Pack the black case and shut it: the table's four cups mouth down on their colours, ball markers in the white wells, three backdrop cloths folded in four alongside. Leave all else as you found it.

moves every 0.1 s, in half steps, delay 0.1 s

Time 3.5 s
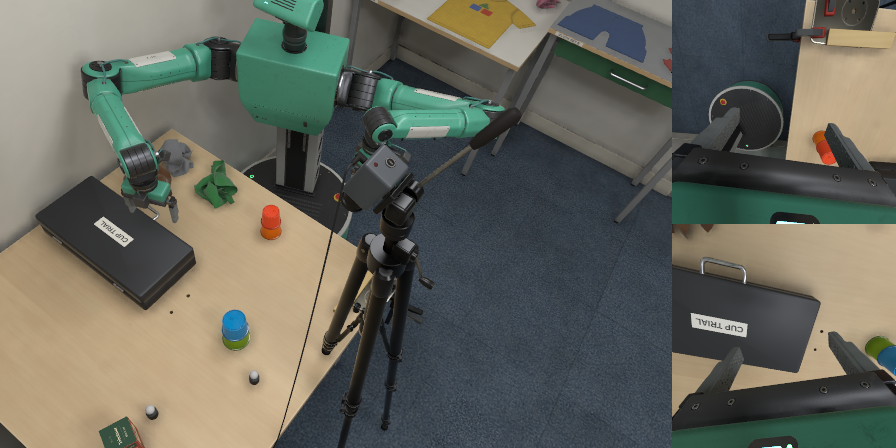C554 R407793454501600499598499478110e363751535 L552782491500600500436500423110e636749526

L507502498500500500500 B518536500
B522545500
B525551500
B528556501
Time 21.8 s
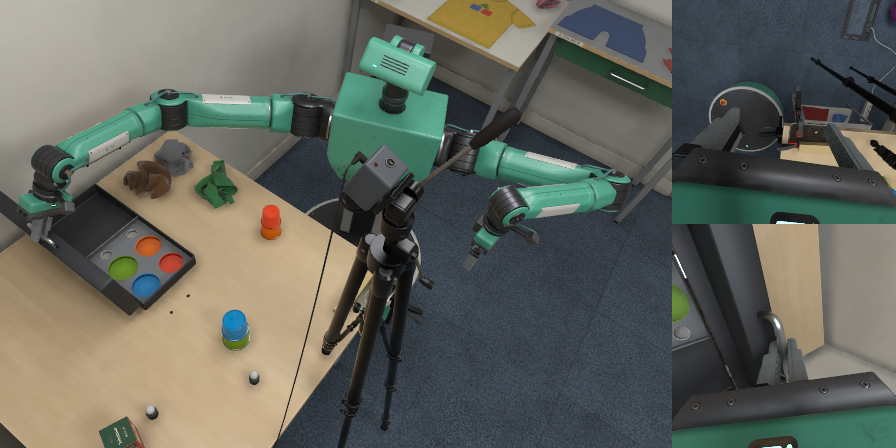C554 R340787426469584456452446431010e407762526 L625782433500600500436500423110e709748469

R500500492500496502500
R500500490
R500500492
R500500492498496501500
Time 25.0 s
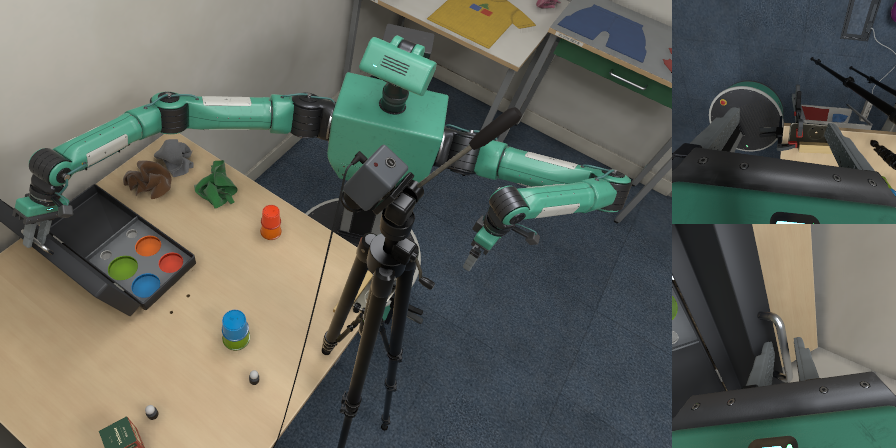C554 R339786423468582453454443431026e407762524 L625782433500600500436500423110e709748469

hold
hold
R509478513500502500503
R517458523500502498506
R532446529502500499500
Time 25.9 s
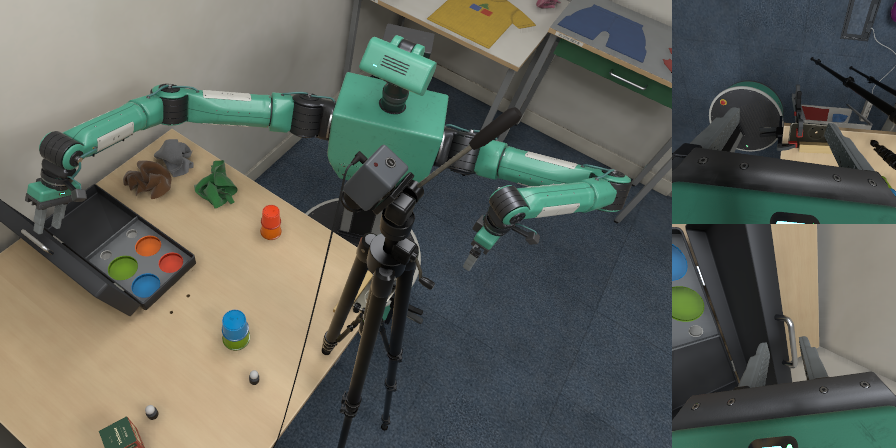C554 R353777427472586457459449424045e406760530 L625782433500600500436500423110e709748469

R598518481518472501507
R601518482519472499500
R601516482519472499507e505490481
R600518480519472499500
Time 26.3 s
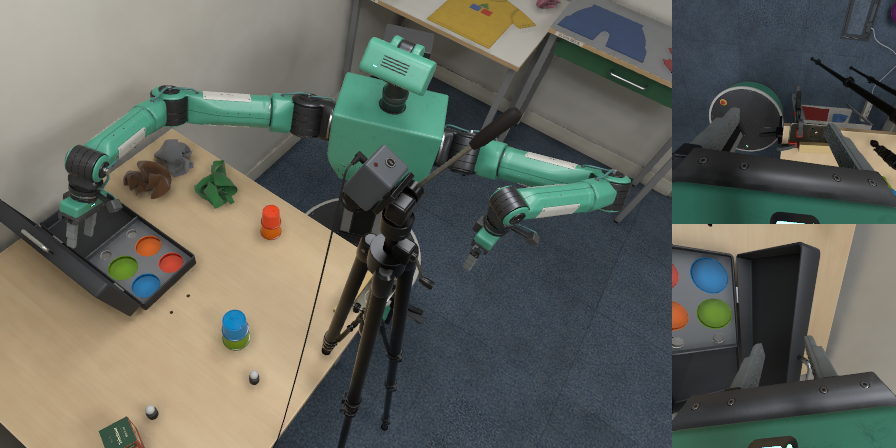C554 R374781423480591464476460412059e407760528 L625782433500600500436500423110e708748469

R598516481518474501506
R598518481518474501500
R599516482518472501507
R599516482519472499500
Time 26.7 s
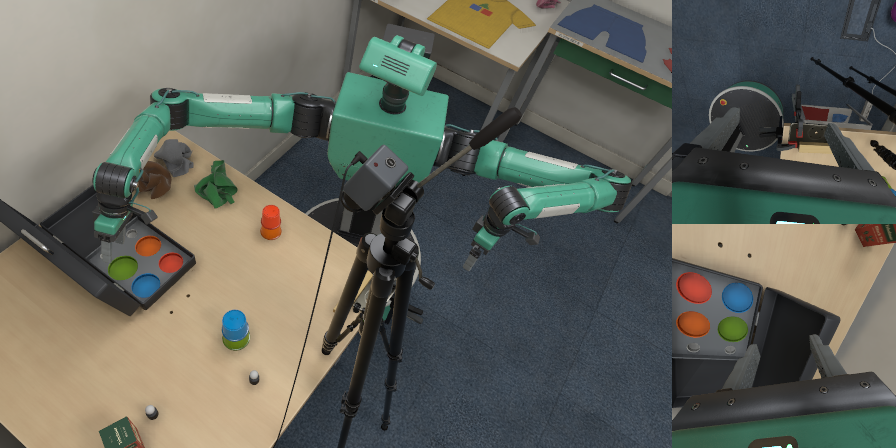C554 R394785418485595473494472404072e408759523 L625782433500600500436500423110e709748469

R598516481519472499507
R596520481519472499500e518486455
R594522480516472500500
R593524476515472500500
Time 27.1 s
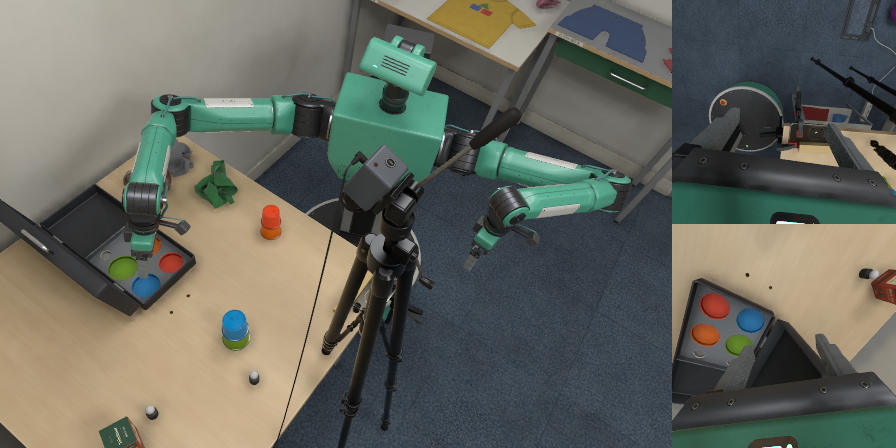C554 R414790414489598483514485402079e411757514 L625783433500600500436500423110e708749469

R591528473511474497504
R588534470509474496500
R584538468509474496500
R585540466509472496500
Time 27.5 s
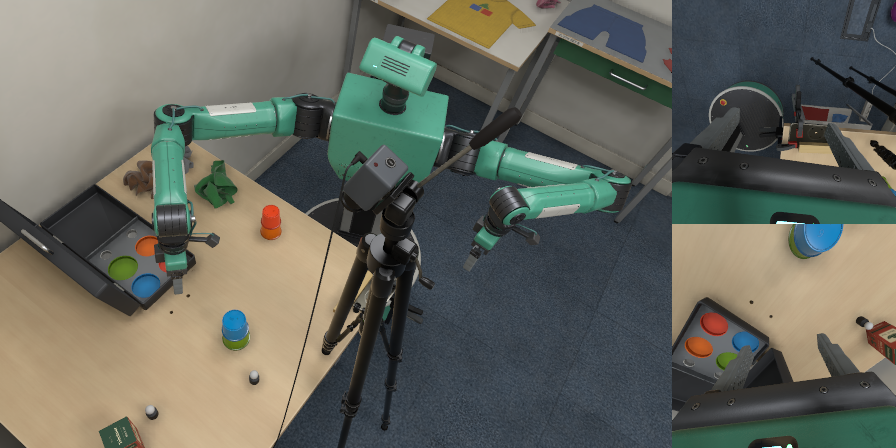C554 R432797407494599490532492406083e415757503 L625782433500600500436500423110e708748469

R583540465507472496503
R582540467507474496500e534504440
R582540469507474498500
R582538467507474498500
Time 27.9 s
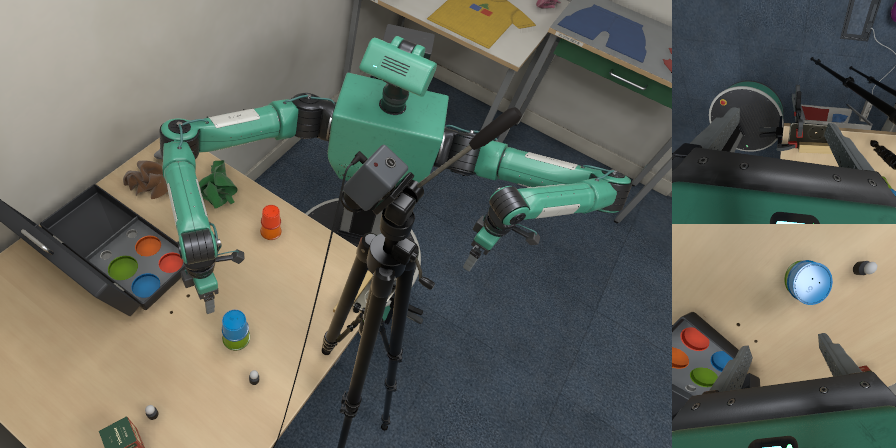C554 R449806400498600495550497413086e422759491 L625782433500600500436500423110e708748469

R581540467507474496500
R566532473507478496500
R550524482505484497503
R527512492502492499500
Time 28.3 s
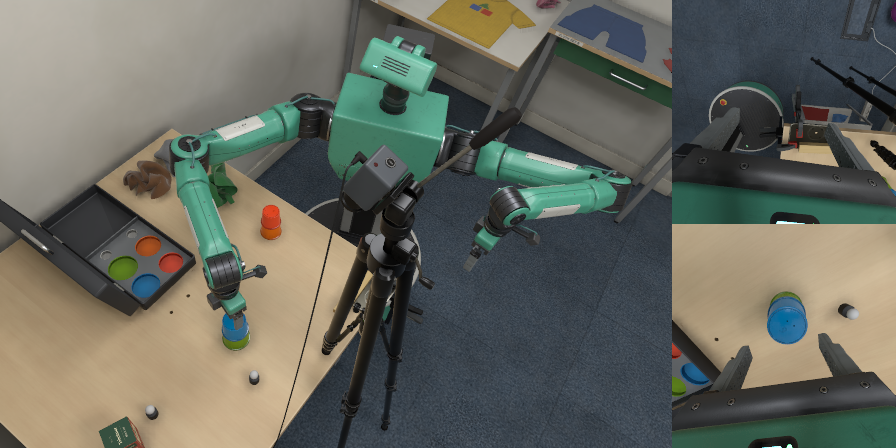C554 R464813394500600500563500422089e429762481 L625783433500600500436500423110e709748469

R509502498
R500498502
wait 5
R497500503
hold
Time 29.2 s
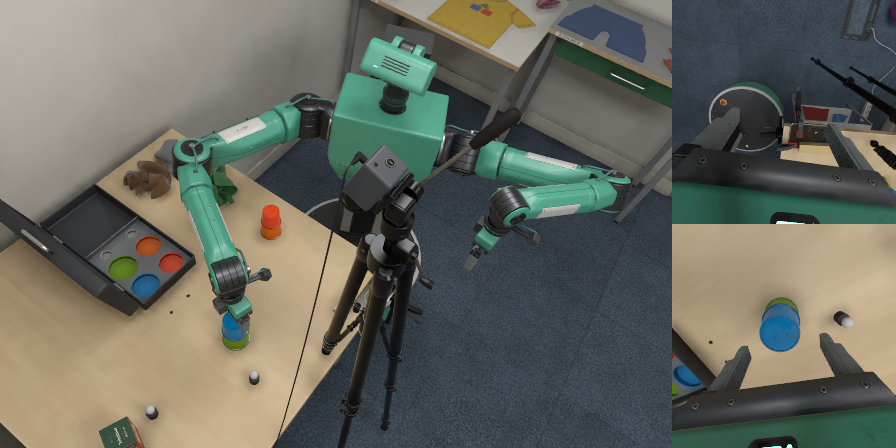C554 R465814393500600500564500423089e430762480 L625783433500600500436500423110e709748469

hold
hold
R499508504500500500497
R497518503
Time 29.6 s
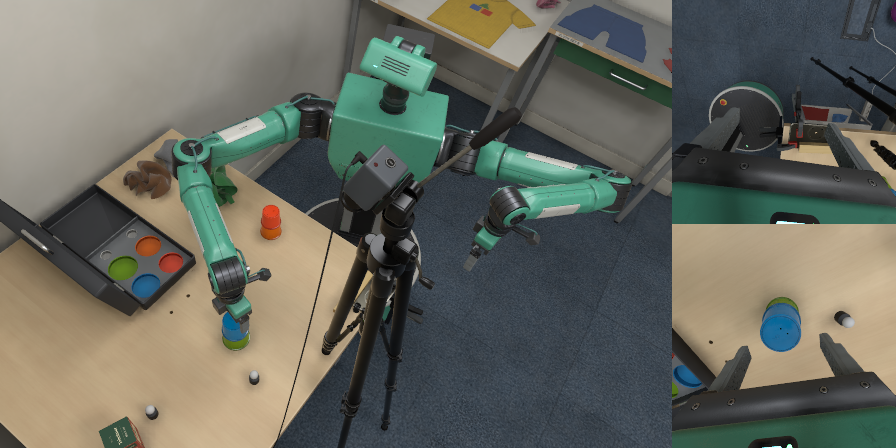C554 R464814393500600500564500423086e430762480 L625783433500600500436500423110e709748469

R497532503500498500496
R499538504
R499542504498500501496
R499542504
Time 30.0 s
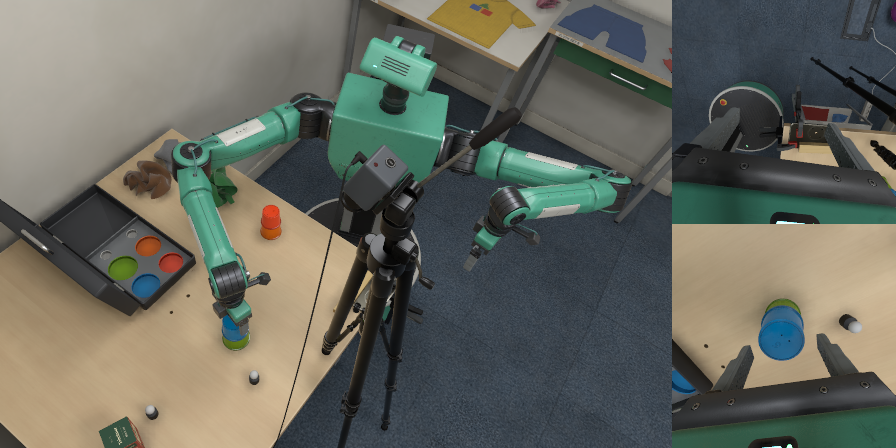C554 R464822394500600500564500424078e429766480 L625783433500600500436500423110e709748469

R499536504
R499526504500498500500
hold
R500504502
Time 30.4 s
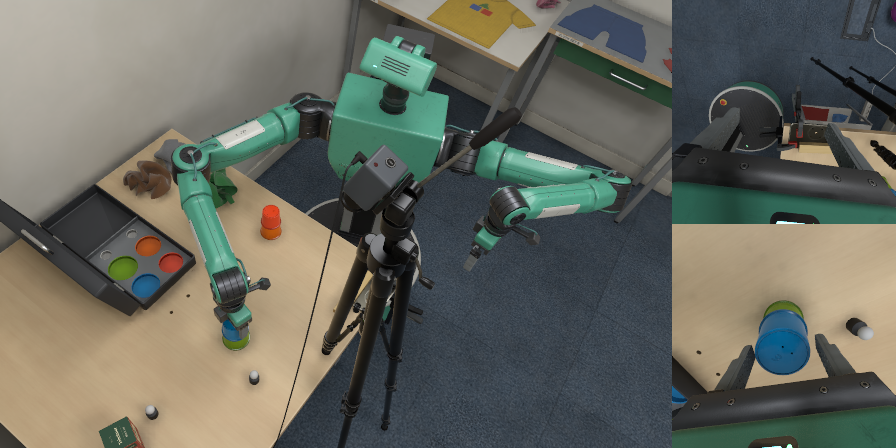C554 R464828394500600500565500424078e429769481 L625783433500600500436500423110e709748469

hold
hold
R500498502500500500497
hold
R501496502500500500497
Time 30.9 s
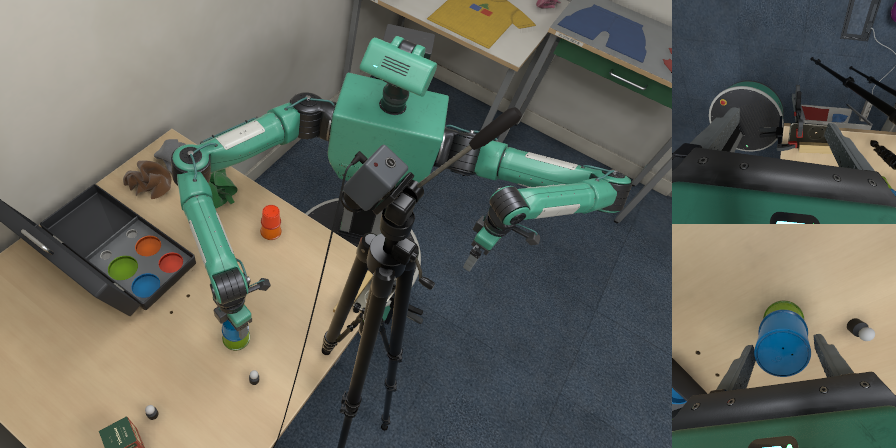C554 R464828394500600500565500424075e429769481 L625783433500600500436500423110e709748469

hold
R500498502500500500497
hold
R500498502500500500497
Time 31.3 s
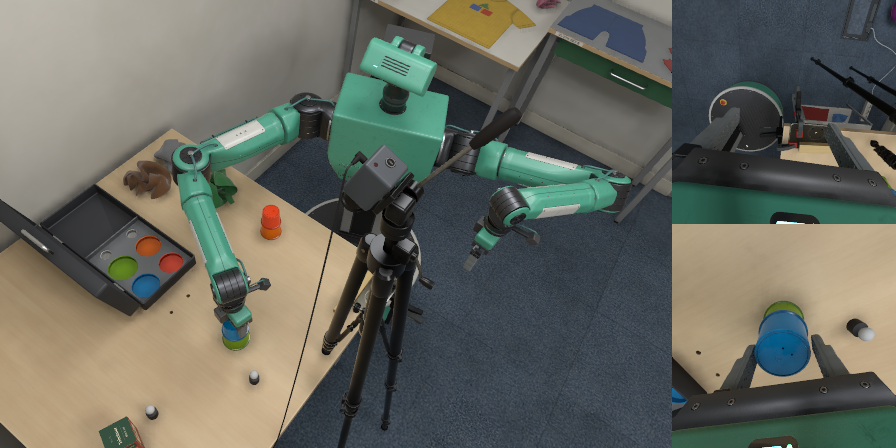C554 R464828394500600500565500424069e429769480 L625783433500600500436500423110e709748469

hold
R500498502498500500497
hold
R500498502500500500497
